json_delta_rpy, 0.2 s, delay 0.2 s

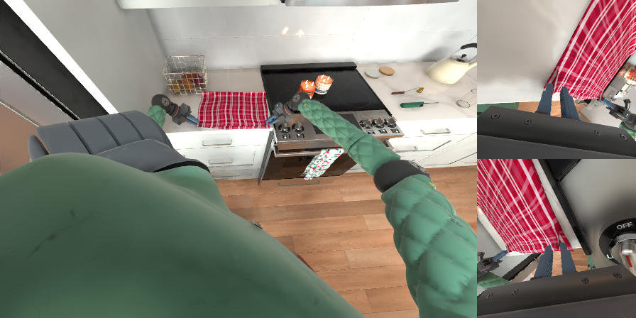R 731 358 948, -34 52 -78, 33 -71 -62, 16. L 446 684 946, 52 -36 -78, 70 -35 63, 16. Camera 112 54 1643, 38 34 -86, 66 -75 0

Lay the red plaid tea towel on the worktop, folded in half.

{"right": {"position": {"x": -5.2, "y": -13.6, "z": 18.7}, "rotation": {"roll": 0.3, "pitch": 0.3, "yaw": -0.1}}, "left": {"position": {"x": -10.1, "y": -9.5, "z": 18.2}}}
